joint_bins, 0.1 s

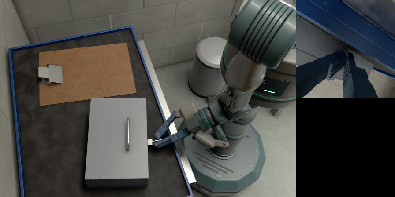R joints 10 67 132 29 -83 -4, 505 -205 32, 69 -61 -39, 58 79 -22, 3. Torso joints 408. Camera 873 -76 908, -47 -22 -85, -48 88 4

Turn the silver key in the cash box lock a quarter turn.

125 125 126 137 137 113 0 128
